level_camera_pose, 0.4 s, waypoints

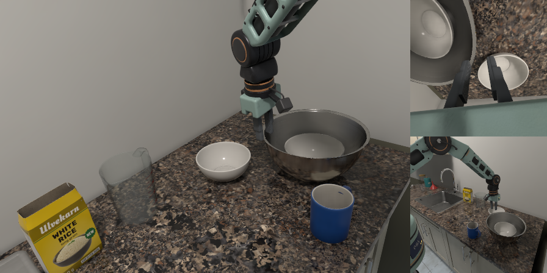R 102 375 648, 8 99 9, -74 12 -66, 25. Camera 520, -6 48 88, 99 12 0
R526594412508599509426512434025

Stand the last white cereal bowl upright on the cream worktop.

R545594412501600502425502434025
